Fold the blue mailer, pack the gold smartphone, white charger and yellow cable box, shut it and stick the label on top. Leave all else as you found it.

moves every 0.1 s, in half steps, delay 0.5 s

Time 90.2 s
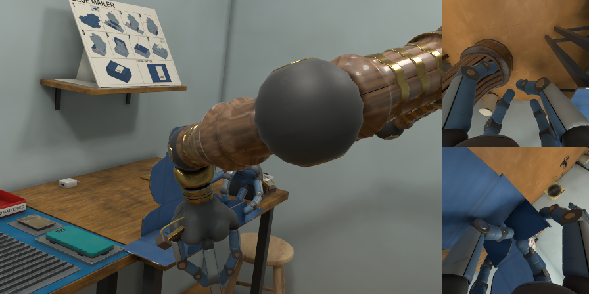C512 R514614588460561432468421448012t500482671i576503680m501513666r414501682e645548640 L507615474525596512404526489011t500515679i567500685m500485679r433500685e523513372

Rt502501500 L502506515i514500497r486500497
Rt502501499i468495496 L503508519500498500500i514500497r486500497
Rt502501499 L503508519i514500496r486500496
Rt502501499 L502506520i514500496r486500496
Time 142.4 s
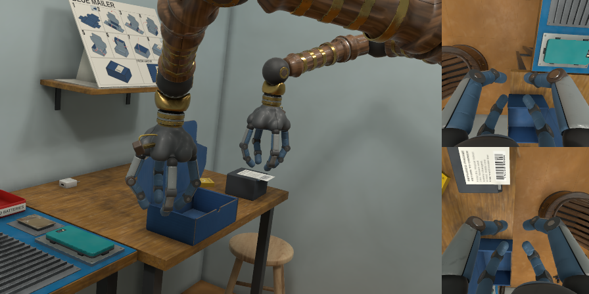C512 R542585610499600500531500405052t500464679i536499679m500536679r464500679e631481654 L474590506499600501405499470055t500538679i538500679m500463678r462500679e499472415

R503500501 L491490421e528492455
L493494447
L497496474
L501498493
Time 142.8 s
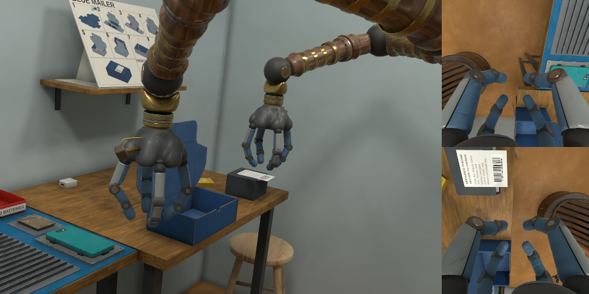C512 R543585610500600500531500405052t500464679i536499679m500536679r464500679e632481654 L471587482499600501405500470055t500538679i538500679m500463678r462500679e507468396

hold
hold
hold
hold
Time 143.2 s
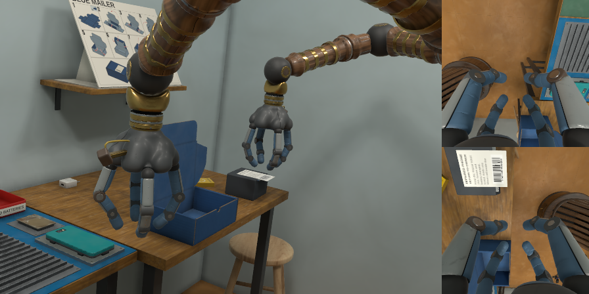C512 R543585610500600500531500405052t500464679i536499679m500536679r464500679e632481654 L468585465500600501405500470055t500538679i538500679m500463678r462500679e514465384

R505498502
L503498501
R504498503
R503498501
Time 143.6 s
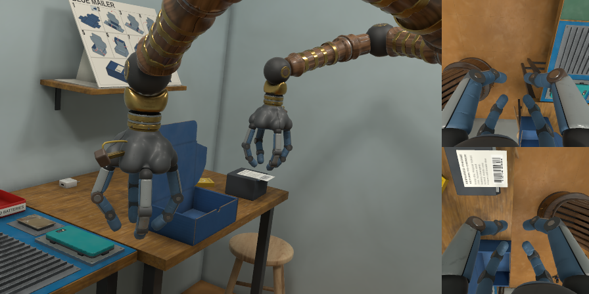C512 R543585610500600500531500405052t500464679i536499679m500536679r464500679e632481654 L468585464500600500405500470055t500538679i538500679m500463678r462500679e514465383

hold
hold
B502499500
B508496500
B516492500
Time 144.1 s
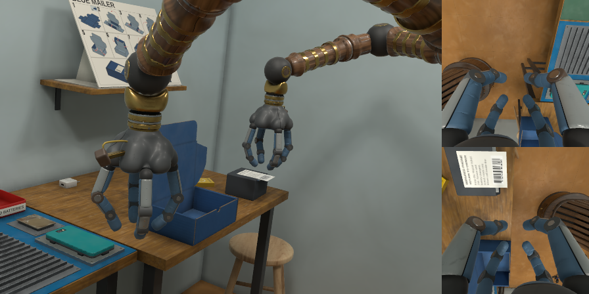C512 R543584611500600500531500405052t500464679i536499679m500536679r464500679e632481654 L468585464500600500405500470055t500538679i538500679m500463678r462500679e514465383

B524487499
B531483499
B536480499
B540479498
B542478498
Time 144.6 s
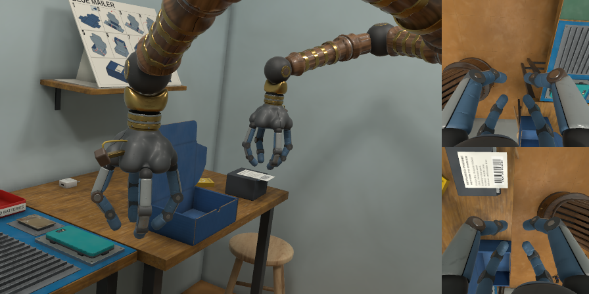C512 R543584611500600500531500405052t500464679i536499679m500536679r464500679e631481656 L467585464500600500405500470055t500538679i538500679m500463678r462500679e514465385

B542478499
B541478499
B538480498
B533483498
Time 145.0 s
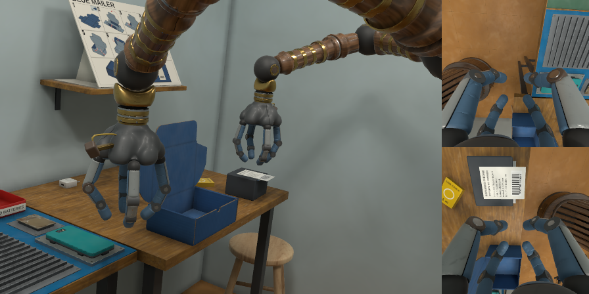C512 R535585625500600500530500405052t500464679i536499679m500536679r464500679e624481668 L459585478500600500405500470055t500538679i538500679m500463678r462500679e505466398

B527486499
B519489499
B511494500
hold
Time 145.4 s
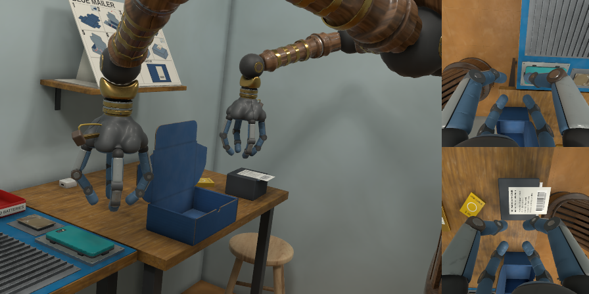C512 R524585643500600500530500405052t500464679i536499679m500536679r464500679e614481686 L448585497500600500404500470055t500538679i538500679m500463678r462500679e494465416

hold
hold
hold
hold
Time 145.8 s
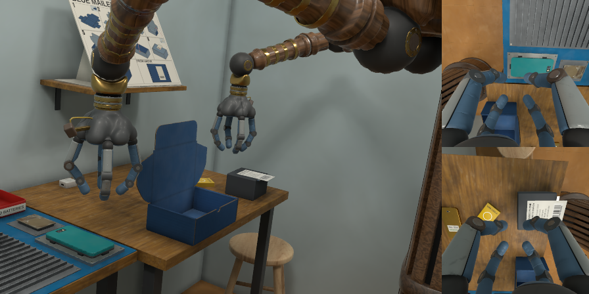C512 R517585656501600500530500404052t500464679i536499679m500536679r464500679e607481698 L440585510500600500404500471055t500538679i538500679m500463678r462500679e486465428

hold
hold
hold
hold
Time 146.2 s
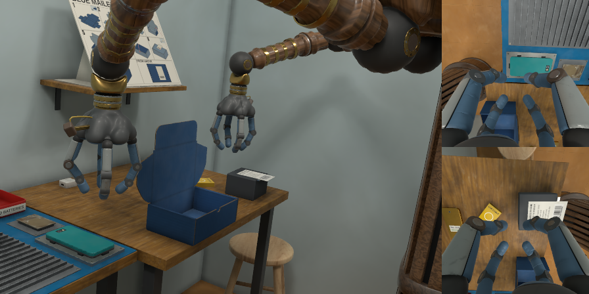C512 R517584656500600500530500404052t500464679i536499679m500536679r464500679e607481699 L441585509500600500404500471055t500538679i538500679m500463678r462500679e486465429

hold
R490508499t500497500i503501500m500503500r497500500
R475518496500502500500t500491500i509501500m500509500r491500500
R457530490500506500500
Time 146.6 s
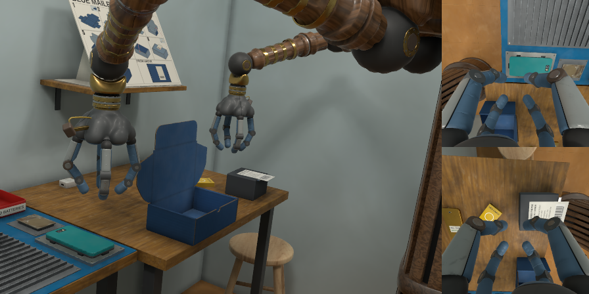C512 R517585656501600500530500404052t500464679i536499679m500536679r464500679e606481699 L440585510500600500404500471055t500538679i538500679m500463678r462500679e486465429

R442538487500508500500
R434542485501506502500i503500500e430536473
R429542485501506502500e431536468
R432542486501508502500e435540466
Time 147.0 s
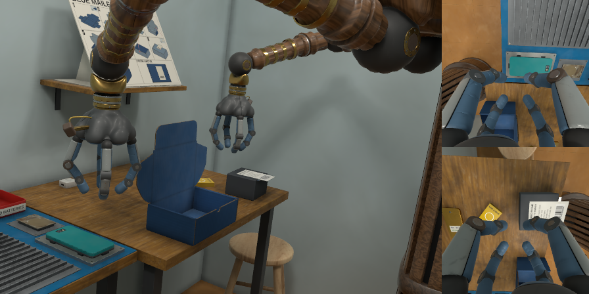C512 R516585656500600500530500404053t500464679i536500679m500536679r464500679e606482699 L440585510500600500404500471055t500538679i538500679m500463678r462500679e486465429

R435544486501508502500e438540464
R438548487501506502500e438544459
R440546488501506502500e445542460
R453534490e458530466
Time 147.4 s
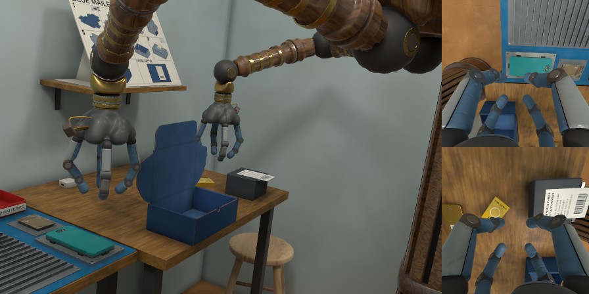C512 R503593653501600500525500403069t500455679i544500679m500544679r455500679e593489694 L440585510500600500404500471055t500538679i538500679m500463678r462500679e486465429

R471522493500504504500
R487508498
R500502500501500502500
R503498501
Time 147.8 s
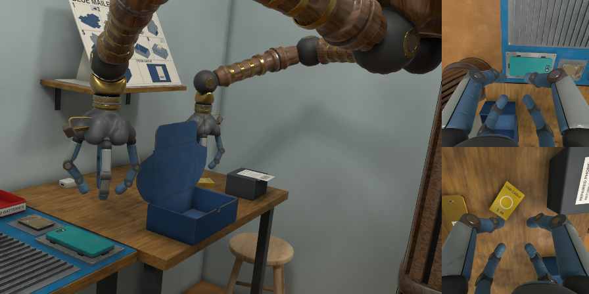C512 R488604650501600500520500402070t500455679i545500679m500545679r455500679e579497686 L440585510500600500404500471055t500538679i538500679m500463678r462500679e486465429

hold
hold
hold
R503508501
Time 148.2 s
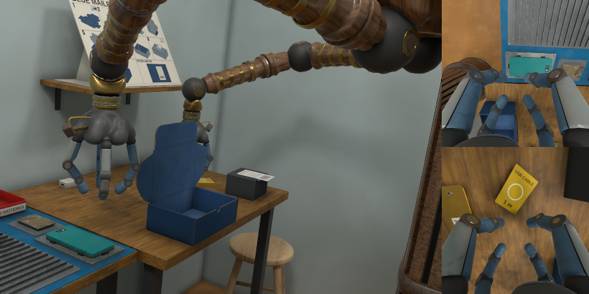C512 R480609648500600500517500401070t500455679i545500679m500545679r455500679e573502681 L440585510500600500404500471055t500538679i538500679m500463678r462500679e486465429

R503522501
R504538500
R506546503
R511540512e499526494
R520528523e509512504
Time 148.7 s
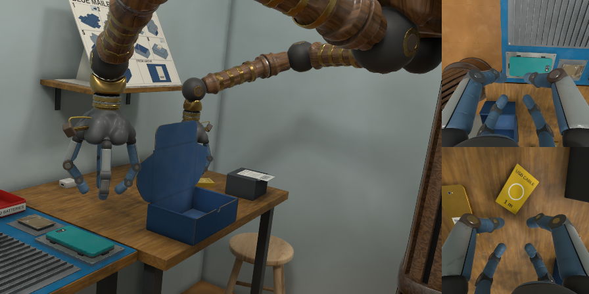C512 R480609648500600500517500402070t500455679i545500679m500545679r455500679e573502681 L440585510500600500404500471055t500538679i538500679m500463678r462500679e486465429

R528512537
R535502545
R537498548
R536498547e530498520
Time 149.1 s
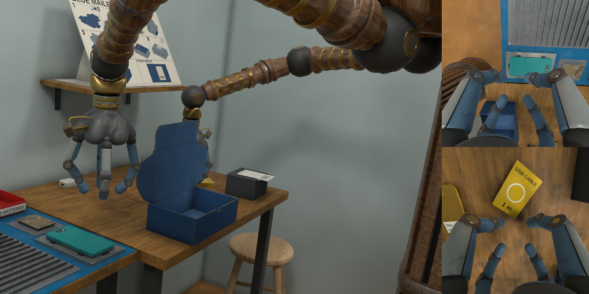C512 R481617649500600500517500402070t500455679i545500679m500545679r455500679e573507680 L440585510500600500404500471055t500538679i538500679m500463678r462500679e486465429

R534498548e529496518
R533498546e528498516
R531498538e524498514
R523494528
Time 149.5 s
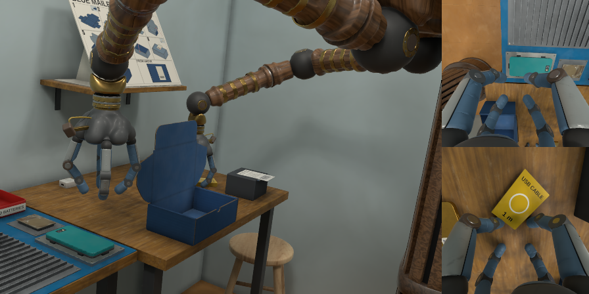C512 R486621656500600500517500402070t500455679i545500679m500545679r455500679e578508683 L440585510500600500404500471055t500538679i538500679m500463678r462500679e486465429

R512476514
R502456499
R497452495
R496458493
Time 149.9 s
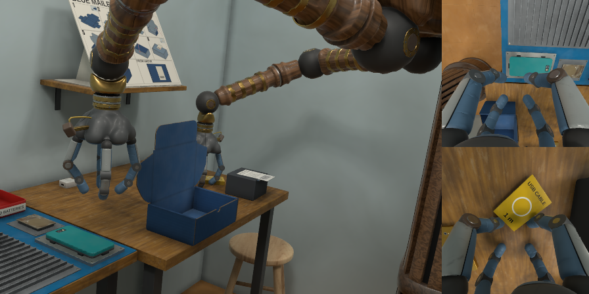C512 R493621666500600500517500402070t500455679i545500679m500545679r455500679e586507689 L440585510500600500404500471055t500538679i538500679m500463678r462500679e486465429

R500474496
hold
hold
hold
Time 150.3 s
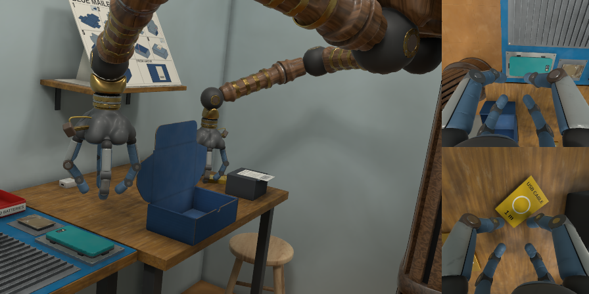C512 R495616670500600500517500402070t500455679i545500679m500545679r455500679e589504691 L440585510500600500404500471055t500538679i538500679m500463678r462500679e486465429

hold
R487492501503500505500e487494493
R469482499505498509500e481490490
R453466499508496514500e475484489
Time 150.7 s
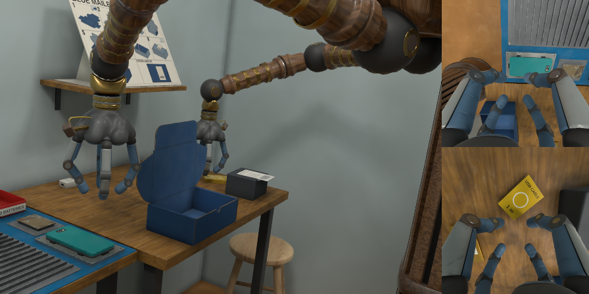C512 R495610669500600500517500402070t500455679i545500679m500545679r455500679e590501692 L440585510500600500404500471055t500538679i538500679m500463678r462500679e486465429

R441452501511496519500
R434442501514496520500
R431446500514496520500
R428470502513494523500e470492483
R423498502514494524500e461508476
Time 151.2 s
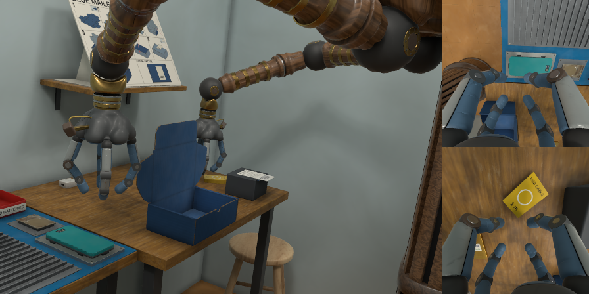C512 R491609669497600502518503402070t500455679i545500679m500545679r455500679e588499691 L440585510500600500404500471055t500538679i538500679m500463678r462500679e486465429

R424524504515496522500
R428542506515496522500
R434546517511496519500
R440536532510498517500
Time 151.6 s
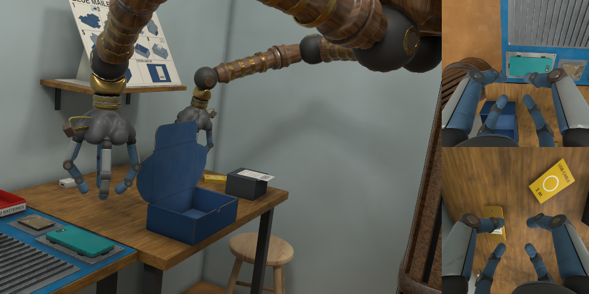C512 R476598669483598511520514403070t500455679i545500679m500545679r455500679e583494689 L440585510500600500404500471055t500538679i538500679m500463678r462500679e486465429

R456526541511498519500e484532484
R474518540511500519500e496524493
R486508533510500517500e504520500
R496504521508500514500
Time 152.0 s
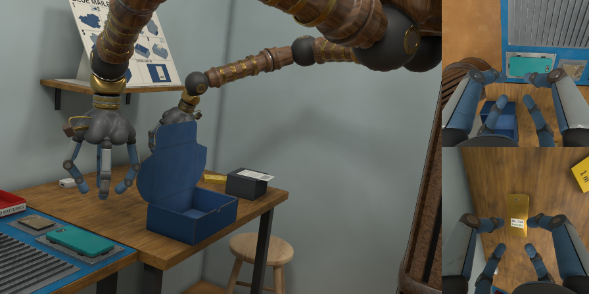C512 R458602670467592520521527406070t500455679i545500679m500545679r455500679e575498683 L440585510500600500404500471055t500538679i538500679m500463678r462500679e486465429

R501502511505500509500
hold
hold
hold
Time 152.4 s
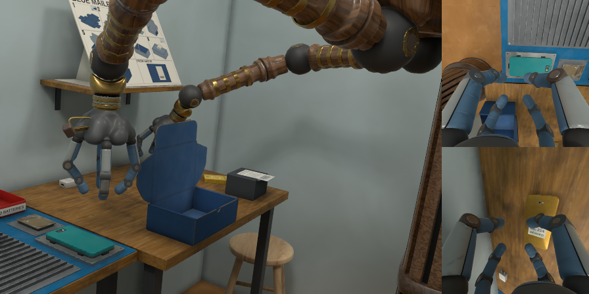C512 R446608678456586526518536409070t500455679i545500679m500545679r455500679e572505680 L440585510500600500404500471055t500538679i538500679m500463678r462500679e486465429

hold
hold
R505500502
hold
